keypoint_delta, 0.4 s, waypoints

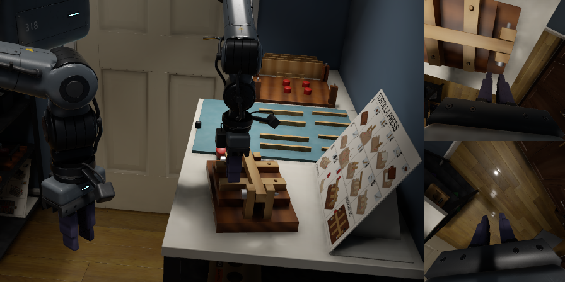R -196 554 722, 0 100 0, -58 0 -81, 24. L 84 619 1068, 0 100 0, 10 0 -99, 14. Base. Camera 759, 2 45 89, 100 -5 0

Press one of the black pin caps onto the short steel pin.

R499501502500500500500500500 L499501502500500501500500501 B441552500
